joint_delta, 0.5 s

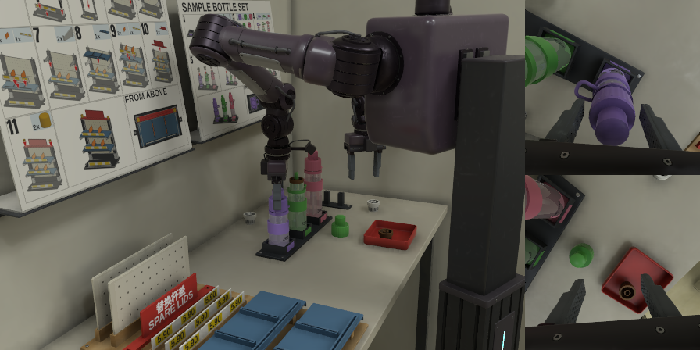R joints 108 38 -125 126 -62 -2 -163, 359 -149 180, 0 0 -100, -41 -91 0, 66. L joints 104 30 -127 111 -59 1 33, 415 131 148, 0 1 -100, -71 70 0, 66. Torso joints 880. Base. Camera -659 1030 632, 75 -59 -28, -63 -78 -3

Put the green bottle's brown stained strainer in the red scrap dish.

R499500499499501499499500 L569522529541455556519500 T501 B500500500
